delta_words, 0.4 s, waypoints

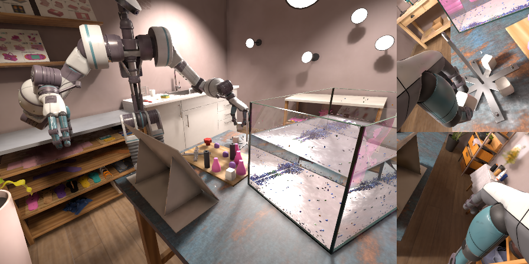R -525 217 644, 0 100 0, 47 0 -88, 119, tips 21 -14 152, 30 130 154, 6 130 155. L 243 364 1114, -1 100 0, -82 -1 58, 29, tips 21 -30 153, 31 -80 155, 6 -79 155. Camera 470, -2 34 94, 100 7 0

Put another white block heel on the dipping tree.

R down 1 tipaway 0t500500500i500500500 L right 21 down 35 near 8 cw 4 close 15t501483496i499510497m500506498
